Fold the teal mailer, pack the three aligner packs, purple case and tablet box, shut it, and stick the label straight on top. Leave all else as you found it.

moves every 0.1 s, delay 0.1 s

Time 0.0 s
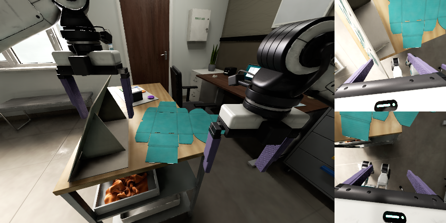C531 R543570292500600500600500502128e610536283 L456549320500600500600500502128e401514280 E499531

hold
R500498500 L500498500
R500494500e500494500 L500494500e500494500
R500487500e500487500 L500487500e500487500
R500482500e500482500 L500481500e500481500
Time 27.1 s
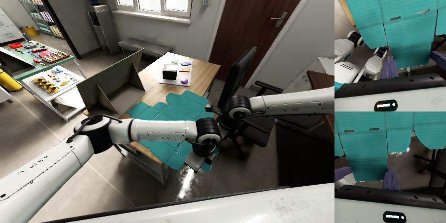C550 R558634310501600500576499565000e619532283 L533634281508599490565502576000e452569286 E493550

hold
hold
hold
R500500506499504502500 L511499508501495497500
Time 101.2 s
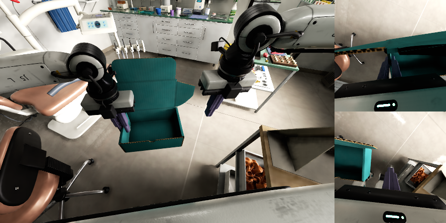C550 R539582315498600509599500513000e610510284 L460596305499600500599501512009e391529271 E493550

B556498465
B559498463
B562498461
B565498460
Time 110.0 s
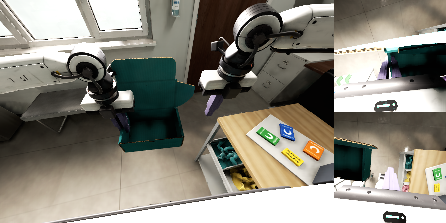C550 R539582315499600508599500513000e611510286 L460596305500600500599501512009e391529275 E493550

B556500491
B551500491
B547499492
B542499493
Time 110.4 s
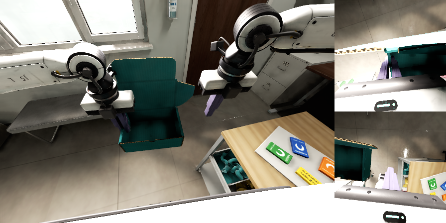C550 R539582315499600508599500513000e611510283 L460596305500600500599501512009e391529272 E493550

B537500494
B531500495
B526500496
B520500497
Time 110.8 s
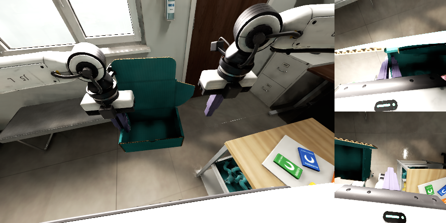C550 R539582315499600508599500513000e611510284 L460596305500600500599500512009e391529274 E493550

B514500497
B507500498
hold
hold
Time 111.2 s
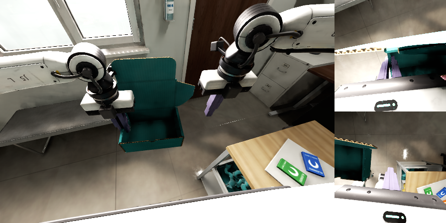C550 R539582315498600508599500513000e611510285 L460596305500600500599501512009e391529275 E493550

hold
hold
hold
B504500501
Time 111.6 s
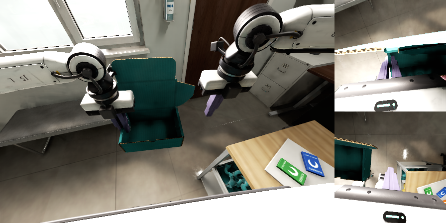C550 R539582315498600508599500513000e611510286 L460596305499600500599501512009e391529275 E493550

B512500503
B523500505
B532500507
B540500509
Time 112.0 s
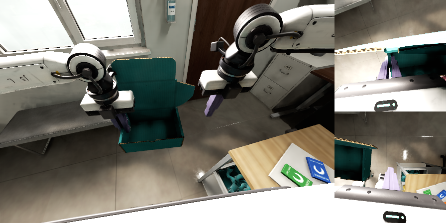C550 R539582315498600509599500513000e611510284 L460596305499600500599501512009e391529274 E493550

B548501511
B554501513
B560501514
B564501514
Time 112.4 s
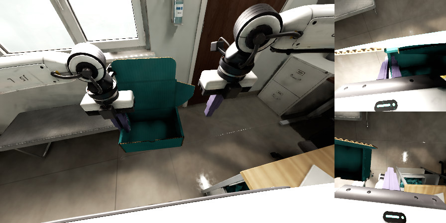C550 R539582315498600509599500513000e612510282 L460596305500600500599500512009e392529273 E493550

B566501515
B568501516
B568501516
B567501515
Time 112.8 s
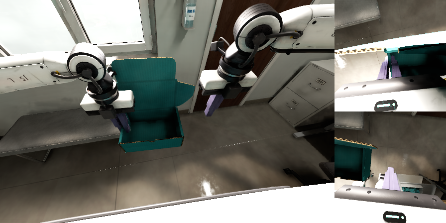C550 R539582315498600509599500513000e611510286 L460596305500600500599500512009e391529275 E493550

B564501515
B561500514
B555500513
B549501511
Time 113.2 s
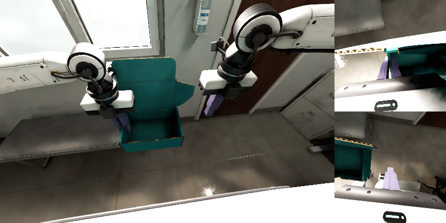C550 R539582315499600508599500513000e611510286 L460596305500600500599500512009e391529275 E493550

B542501510
B534500508
B524500506
B515500503
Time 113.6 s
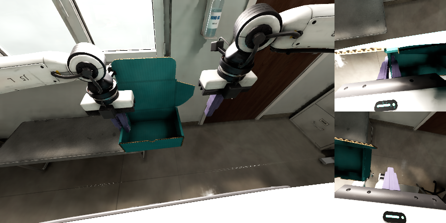C550 R539582315499600508599500513000e611510284 L460596305500600500599500512009e391529274 E493550

hold
B502500498
B503500494
B506500490
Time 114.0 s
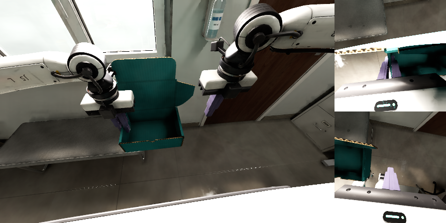C550 R539582315499600509599500513000e611510286 L460596305500600500599500512009e391529275 E493550

B509500485
B512500481
B514500477
B516499473
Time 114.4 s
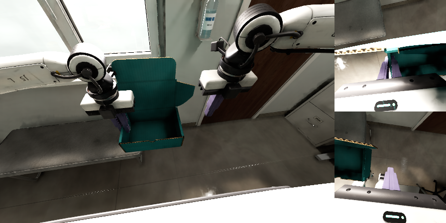C550 R539582315498600509599500513000e610510286 L460596305499600500599501512009e390529274 E493550

B518499468
R501500500 B521499464
L501500500 B523499461
B525499457
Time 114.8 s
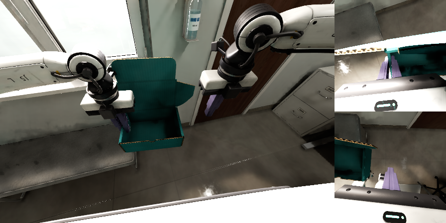C550 R539582315498600509599500513000e610510286 L460596305499600500599501512009e390529272 E493550

B527499453
B529499450
B531499446
B533498443
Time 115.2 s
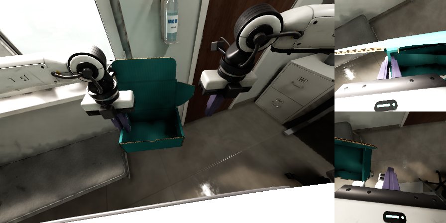C550 R539582315498600509599500513000e611510286 L460596305499600500599501512009e391529275 E493550

B535498440
R501501500 L501500501 B536498437
B538498433
B540497431
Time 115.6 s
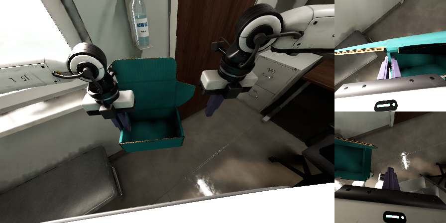C550 R539582315498600509599500513000e611510285 L460596305500600500599501512009e391529275 E493550

R501500500 B541497428
B542497426
B544497424
B545497422
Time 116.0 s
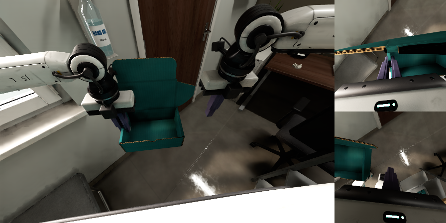C550 R539582315498600509599500513000e610510286 L460596305500600500599501512009e390529270 E493550

B546497420
L501499500 B547496419
B548496417
B548496416
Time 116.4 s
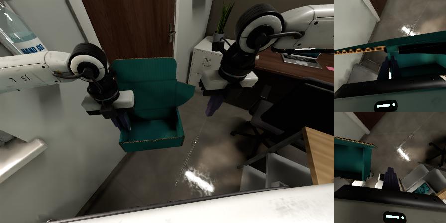C550 R539582315498600509599500513000e609510286 L460596305500600500599500512009e390529269 E493550

B548496415
B549496415
B550497414
B550497413
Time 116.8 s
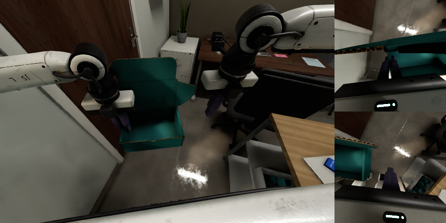C550 R539582315498600509599501513000e609510286 L460596305500600500599501512009e390529269 E493550

B550496413
B549495414
B549496414
B549496414
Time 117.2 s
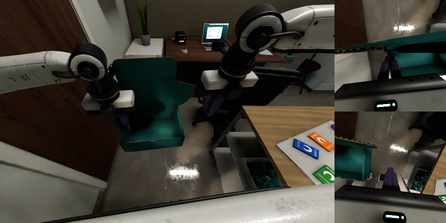C550 R539582315498600509599501513000e609510286 L460596305500600499599501512009e390529269 E493550

B549496415
B548496416
B548497418
B547497419
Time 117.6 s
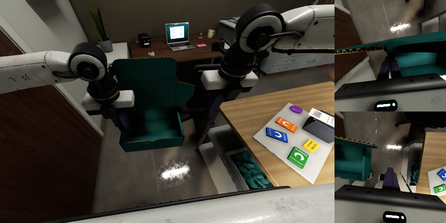C550 R539582315498600509599501513000e611510285 L460596305500600499599501512009e391529275 E493550

B546497420
B544497422
B543497424
B542497427
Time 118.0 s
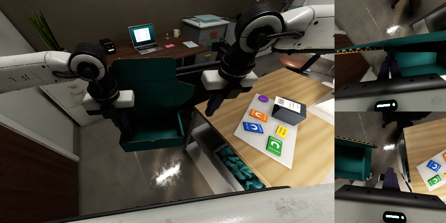C550 R539582315498600509599501513000e610510286 L460596305499600499599501512009e390529270 E493550

B541497429
L500500500 B540497431
B538498434
B536498437
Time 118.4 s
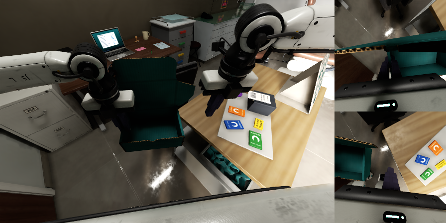C550 R539582315498600509599501513000e610510286 L460596305499600500599501512009e390529270 E493550

B535498440
B533498443
R500500500 B531499446
B529499450
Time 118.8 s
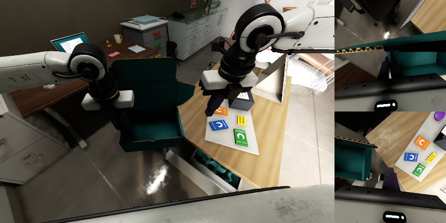C550 R539582315498600508599501513000e610510286 L460596305499600499599501512009e390529271 E493550

B527499454
B524499458
R500500500 B522499461
L499499499 B520499465
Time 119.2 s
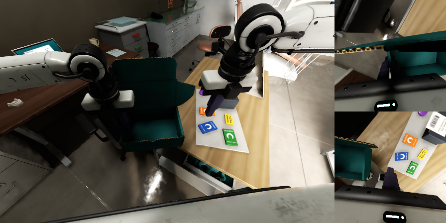C550 R539582315498600508599501513000e610510286 L460596305499600500599501512009e390529273 E493550

B518500469
B515500473
B513500477
B511500481
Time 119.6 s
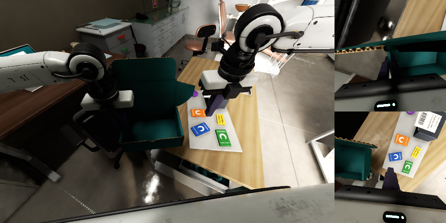C550 R539582315498600508599501513000e611510285 L460596305499600500599501512009e391529275 E493550

B508500486
R499500500 B506500490
B503500495
hold
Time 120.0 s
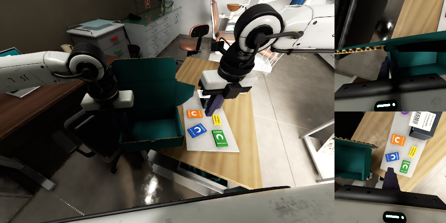C550 R539582315498600508599500513000e611510286 L460596305499600500599501512009e391529275 E493550

hold
R517522499499502500540 L505508516500503500500
R534546500497504500540 L509517532500506499500
R541555500496504500540 L512521538500508499500
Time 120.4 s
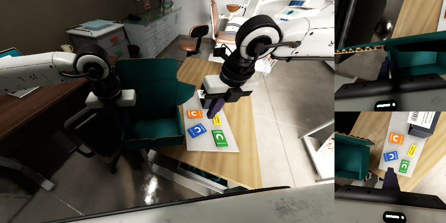C550 R544589315499600507599500511000e613512285 L461599310500600500600500509009e393529277 E493550

R540551499496504499540e522525483 L511520536501508500500
R536546498497503499540e517520484 L508523530501506500500
R532541499498503499533e514517486 L507526523501504499500
R524530500 L504527514
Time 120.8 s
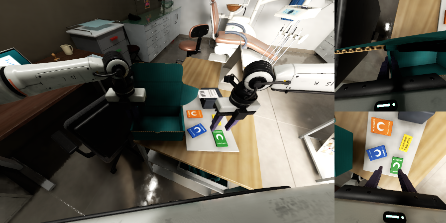C550 R560611314500600501600500505067e623524278 L465608324500600499600500499009e401535283 E493550

R515518500499502500500 L502526506501501499500
R507508499 L500523502501501500500
R502502500 L501519500
L501513500
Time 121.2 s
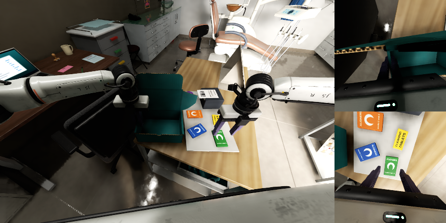C550 R566618314500600500600500503071e626528274 L466619326500600500600500497009e404540285 E493550

R500500500 L500508500
hold
hold
L500500500
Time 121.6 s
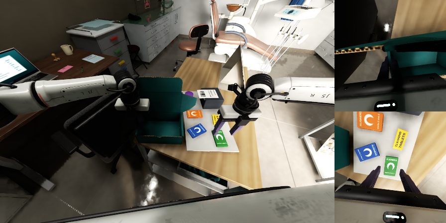C550 R566618314500600500600500503071e626528274 L466622326500600500600500497009e404542285 E493550

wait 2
R500513500 L500500500500500500529
R501526499
R501527499
R500521500 L500496500
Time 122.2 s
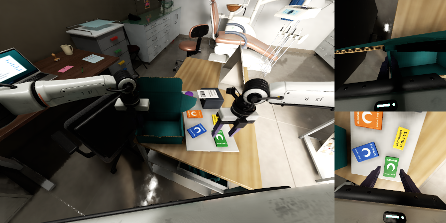C550 R566622314500600500600500503071e625530276 L466623326500600500600500497009e404543285 E493550

R500515500 L499479500
R500509500 L497461499501499500500
R500504500 L489460493505499497500
L478469486510499494500
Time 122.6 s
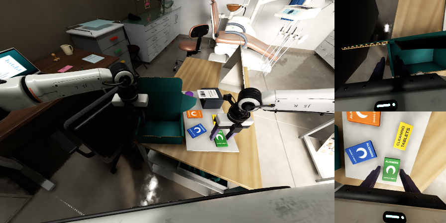C550 R566631314500600500600500503071e624532277 L465614326500600501600500498038e403538284 E493550

L469480480513500491500
R500499500 L465488476515500490500
L464492474516500489500
L467493476515500490500
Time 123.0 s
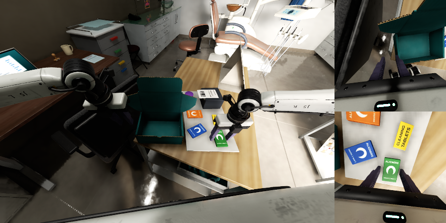C550 R566631314500600500600500503071e624532277 L453604318512597520599488497038e381536265 E493550

L479495485509500494500
hold
hold
hold
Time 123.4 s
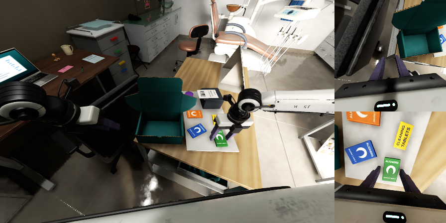C550 R566631314500600500600500503071e624532278 L444601311521591534598479495038e369538244 E493550

hold
hold
L500500500
R500500500500500500477 L500500500500500500462
hold
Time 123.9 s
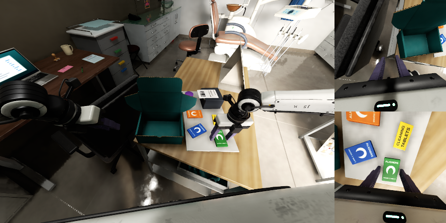C550 R566631314500600500600500503071e624532277 L444602311521592534598479495038e369537244 E493550

hold
hold
hold
hold
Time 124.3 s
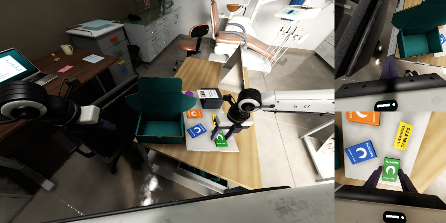C550 R566631314500600500600500503061e624532277 L444602311521592534598479495000e369537244 E493550

hold
hold
R500486504500504500500
R500461512500511500500e503486495
R501447522500519500500e500482498
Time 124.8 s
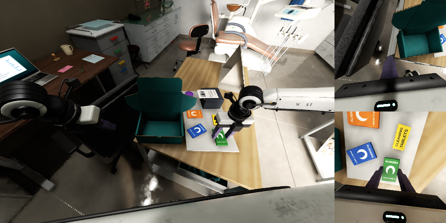C550 R566627315500600500600500498053e624532277 L444602311521592534598479495000e369537244 E493550

R501448532500524500500e494481505
R494463532500528500500e488484513
R483482525500531501500e483489519
R469495505501531501500
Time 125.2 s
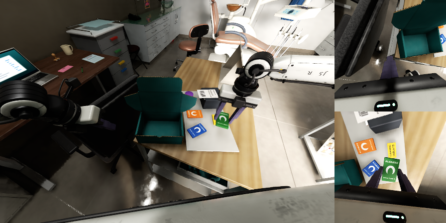C550 R566608327499600501594501467053e622524279 L444601311521592534598479495000e369537244 E493550

R458500480501529500500
R449500469501527500500
R443500474501527501500e468490526
R438500486500528502500e457488531
